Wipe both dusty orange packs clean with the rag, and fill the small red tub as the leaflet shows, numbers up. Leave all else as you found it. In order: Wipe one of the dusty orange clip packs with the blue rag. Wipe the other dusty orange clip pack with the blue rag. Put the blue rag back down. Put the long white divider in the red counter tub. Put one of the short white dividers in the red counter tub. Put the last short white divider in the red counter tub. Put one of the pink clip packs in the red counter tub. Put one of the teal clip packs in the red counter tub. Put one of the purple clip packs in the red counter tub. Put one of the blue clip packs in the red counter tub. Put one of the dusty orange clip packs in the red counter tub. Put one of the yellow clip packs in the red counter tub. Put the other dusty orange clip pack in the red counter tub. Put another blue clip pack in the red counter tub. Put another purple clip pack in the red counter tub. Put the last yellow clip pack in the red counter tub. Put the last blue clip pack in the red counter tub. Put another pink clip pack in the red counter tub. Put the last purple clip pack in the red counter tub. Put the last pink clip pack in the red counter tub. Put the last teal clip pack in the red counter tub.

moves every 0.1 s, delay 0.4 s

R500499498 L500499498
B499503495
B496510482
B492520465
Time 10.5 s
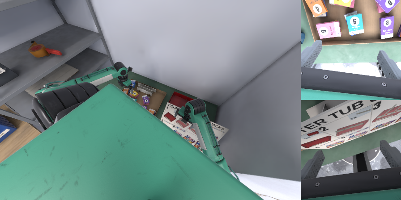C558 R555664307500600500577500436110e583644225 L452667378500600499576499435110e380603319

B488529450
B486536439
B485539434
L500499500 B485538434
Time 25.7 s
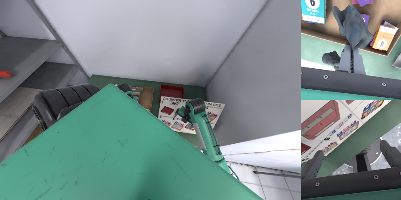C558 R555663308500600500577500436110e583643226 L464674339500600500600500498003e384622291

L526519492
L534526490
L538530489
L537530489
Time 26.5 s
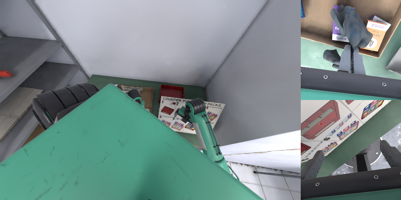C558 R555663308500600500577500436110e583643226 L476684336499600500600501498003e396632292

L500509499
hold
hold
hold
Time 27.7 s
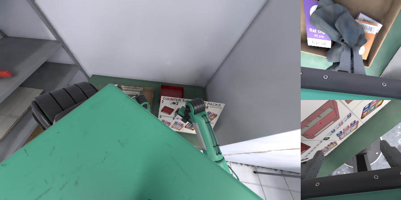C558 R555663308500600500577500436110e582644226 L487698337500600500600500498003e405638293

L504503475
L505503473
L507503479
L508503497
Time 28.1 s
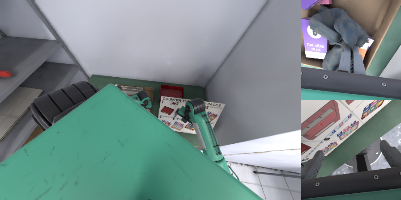C558 R555664308500600500577500436110e582643226 L489698343499600500600501498003e408639296

L506503515
L503503525
L501503522
L499503503
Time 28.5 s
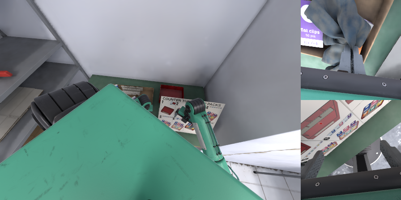C558 R555663308500600500577500436110e582644226 L492698335500600501600500498003e408640292

L498503483
L498503474
L498503474500500500500
L498503483
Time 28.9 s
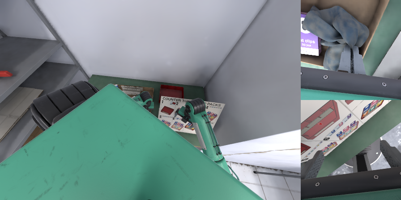C558 R555664308500600500577500436110e582643226 L493698343500600500600500498003e412641297

L499503492
hold
hold
hold
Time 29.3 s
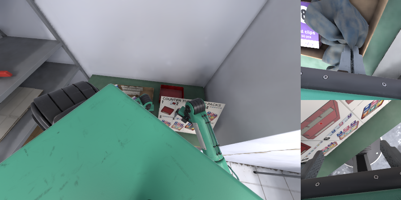C558 R555663308500600500577500436110e582644226 L493698336500600501600500498003e410641292

L499492498
L498479498e496497506
L492461499500497500500e492494507
L483449501500494500500
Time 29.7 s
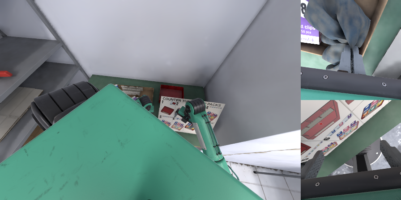C558 R555664308500600500577500436110e582643226 L493698334500600501600500498003e409641291

L466454502500489500500
L450468504500485500500
L439482505500481500500
L435493506500479501500
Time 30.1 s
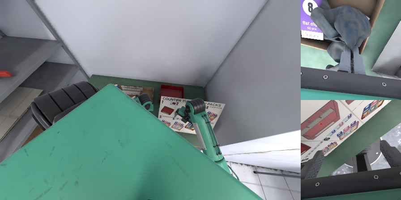C558 R555663308500600500577500436110e582643226 L492689334500600501600500500003e407640292

L433498507500479501500
L434499507500479501500
L435499507501479501500
L434499507501479501500
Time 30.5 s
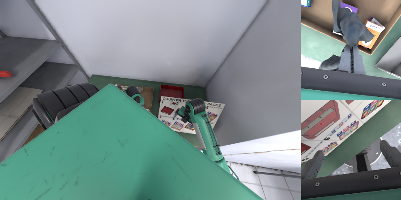C558 R555663308500600500577500436110e582643226 L473675336501600500598499520003e394632286

L433499507501479501500
L433500507500478501500
L433500507500478501500e495489478
L434499507501479501500e496490483
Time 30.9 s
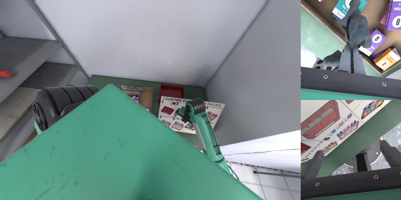C558 R555663308500600500577500436110e583643226 L446675340501600500587500549003e383622269

L433499507501479501500
L434499507501479501500
L434499507500479501500
L435499507500479500500
